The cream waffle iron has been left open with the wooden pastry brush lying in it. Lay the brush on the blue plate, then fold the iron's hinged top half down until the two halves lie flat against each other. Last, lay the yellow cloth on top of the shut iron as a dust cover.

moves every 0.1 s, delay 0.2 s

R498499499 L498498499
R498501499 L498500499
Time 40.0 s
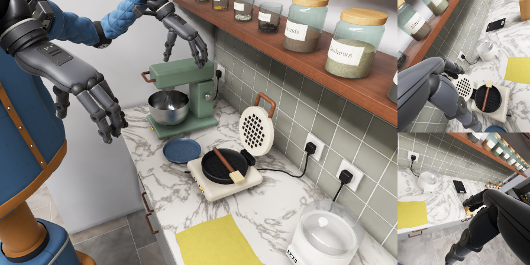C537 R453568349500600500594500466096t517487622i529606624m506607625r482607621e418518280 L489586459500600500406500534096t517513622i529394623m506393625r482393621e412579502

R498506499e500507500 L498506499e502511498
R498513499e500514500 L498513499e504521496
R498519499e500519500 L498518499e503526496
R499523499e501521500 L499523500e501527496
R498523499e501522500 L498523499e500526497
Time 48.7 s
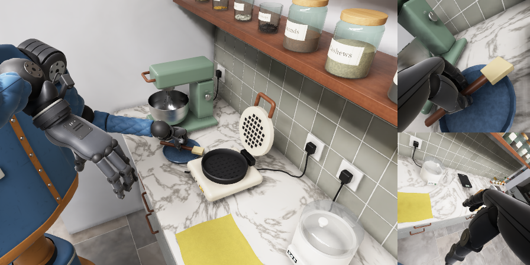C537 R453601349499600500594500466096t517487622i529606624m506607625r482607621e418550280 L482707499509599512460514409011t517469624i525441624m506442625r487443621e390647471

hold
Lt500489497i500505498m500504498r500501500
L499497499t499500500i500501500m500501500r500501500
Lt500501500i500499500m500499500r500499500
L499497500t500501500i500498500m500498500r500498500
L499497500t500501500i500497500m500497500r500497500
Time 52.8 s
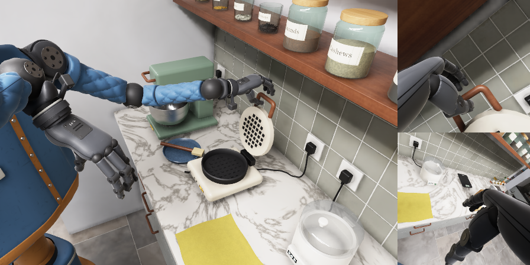C537 R453601349500600500594500466096t517487622i529606624m506607625r482607621e418550280 L563627473565572526435570470029t517476623i526430624m506432624r485432621e441626473

L500500500t500497500i500504500m500504500r500505500
Lt500496500i500504500m500504500r500505500
Lt500496500i500504500m500505500r500505500
Lt500496500i500504500r500501500
Lt500496500i500504500m500499500
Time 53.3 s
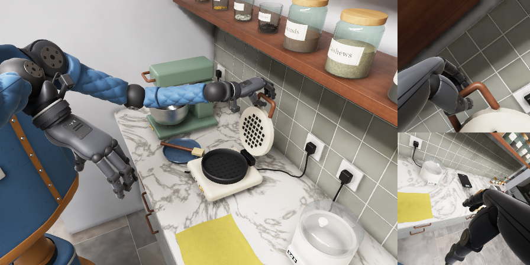C537 R453601349500600500594500466096t517487622i529606624m506607625r482607621e418550280 L565629474565572526435570470018t517472623i525436624m506438624r486438621e442626472

Lt500496500i500504500m500499500
Lt499500500i500499500m500501500r500501499
Lt500495499i500503499m500504499r500502499
Lt501489496i499507497m500505498r500503499
L493497497t502485495i499509497m500506498
L485496493
L474495488501499499500
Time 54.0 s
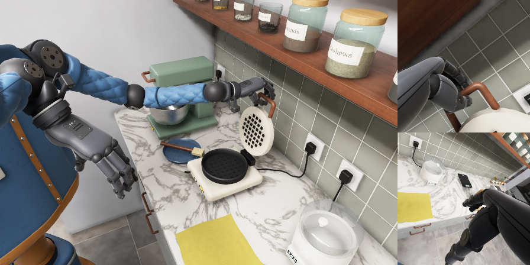C537 R453601349499600500594501466096t517487622i529606624m506607625r482607621e418550280 L565629474565572526435570470011t517467623i525440624m506439625r486439621e441626473

L465496483502499498500
L457499480502499498500e474513508
L453503478502499498500e471514507
L452507477502498498500e470516503
L453511477502498498500
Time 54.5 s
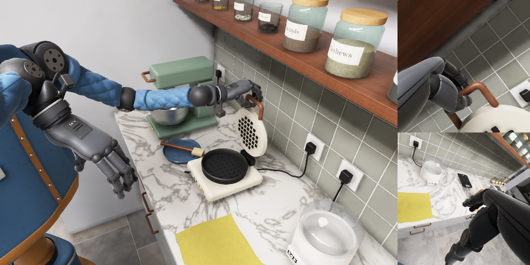C537 R453600349499600500594501466096t517487622i529606623m506607625r482607621e418549280 L547628466566569529437572471010t517467623i525441624m506441625r486439621e428633477

L454515478502499498500
L455518479502499498500
L457522480502499498500e468515493
L459525480501499499500m500502499e469513492
L462530481i500504499r500501500e471512490
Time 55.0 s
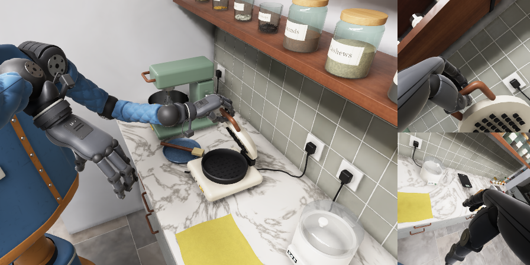C537 R454601349499600500594501466096t517487622i529606624m506607625r482607621e418549280 L525637455568566533440575472008t518467623i524442624m506442624r486440621e413641476

L464533483500499501500t501485495e473510490
L467536484500499502500e476509489
L471540485500499503500t500486495i500505498r500502499e479508488
L475544487500499503500e482507487
L479545489499499503500e486506487
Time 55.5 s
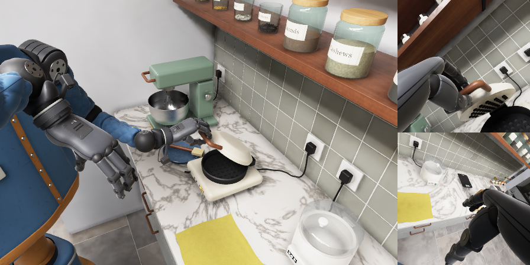C537 R453601349499600500594501466096t517487622i529606624m506607625r482607621e418550280 L505658446567566535440575472009t517467623i525442624m506441624r486440621e394648471

L484542492499499503500r500501500e492505488
L488537494
L492529496499500502500
L495522497
L496515498500500502500
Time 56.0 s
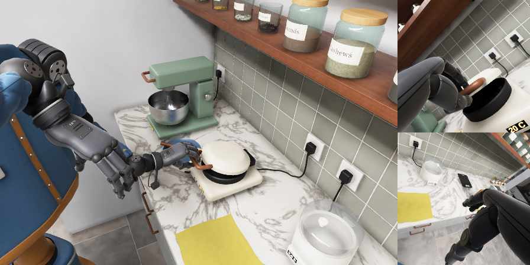C537 R453601349499600500594501466096t517487622i529606624m506607625r482607621e418549280 L497680443564568536438573471010t517467623i525441624m506441624r486440621e389650466

L497510498
L497506498
L497504498
L497504498
L498504499
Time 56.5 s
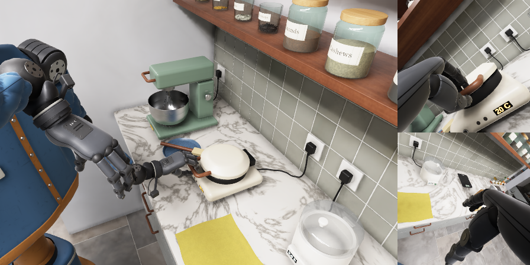C537 R453601349499600500594501466096t517487622i529606624m506607625r482607621e418549280 L496688442563569536437572471010t517467623i525441624m506440625r486440621e389651463

L498503499m500504498r500503499
L498503498
L498503498
L497504499
hold
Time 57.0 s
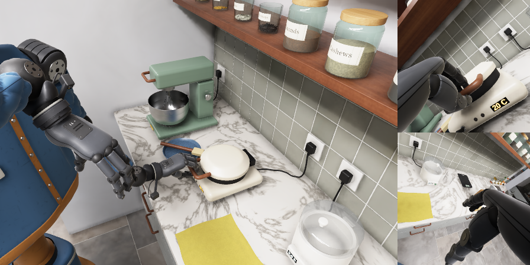C537 R453601349500600500594500466096t517487622i529606624m506607625r482607621e418549280 L496690442563569536437572471009t517466623i525441624m506440624r486440621e390651462

Lt502489497i499508498m500505499
hold
Lm500506498
L498502499t501492498i499507498m500505498r500503499
L498500498t500497499i500502499m500502499r500501500
L497497498t500501500i500499500m500499500r500499500
L497496498t500501500i500499500m500498500r500499500
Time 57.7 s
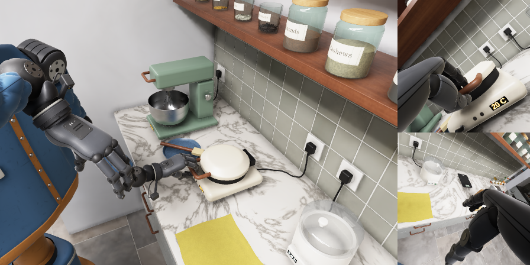C537 R453601349499600500594501466096t517487622i529606624m506607625r482607621e418549280 L496691442563569536437572471009t517465623i525440625m506440625r486438621e390651463

L497496498t500502500i500499500m500498500r500498500
L497497498i500498500m500498500r500497500
L497497498t500505500i501494500m500494500r499494500
L495493497t500512500i501488499m500489499r499491500
L493488494t500517500i501485499m500487499r499487500
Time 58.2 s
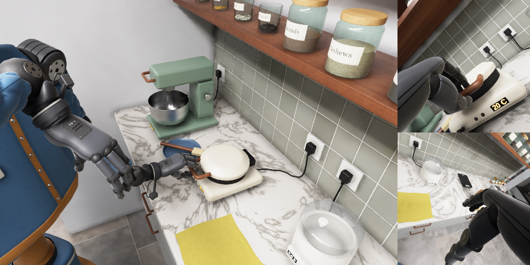C537 R453601349500600500594500466096t517487622i529606624m506607625r482607621e418549280 L495689441562570535437572471018t517469623i525435625m506435625r486434621e389651463

L493481486499499502500t500512501i501490500m500490500
L498476476496497504500m500494500e504507485
L514479467491492509500t500502500e521513465
L529487460485488516500e541515447
L539494457482487519500e563506450
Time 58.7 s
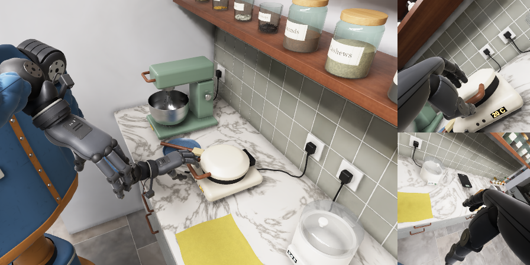C537 R453601349500600500594500466096t517487622i529606624m506607625r482607621e418550280 L494681434557574534434567465047t516485624i526421625m506421625r485421621e388652460

L542498457482488520500e577493461
L542499459482488520500e580481466
L540501462483487519500e570474460
L535511467485489516500
L527524473487492513500
